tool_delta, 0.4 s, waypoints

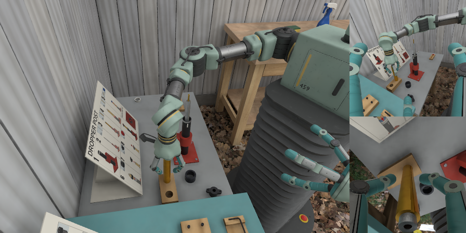R -10 677 498, 0 100 0, 78 0 62, 47, tips 0 -32 146, 28 16 147, -27 16 147. L 305 414 345, -67 7 74, 66 -39 64, 142, tips 0 82 147, 71 -41 147, -71 -41 147. Base. Camera 799, 2 66 75, 100 -3 0

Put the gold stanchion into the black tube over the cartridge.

R500500500500500500486t500507500i494497500m507496500 L500500500 B500500500
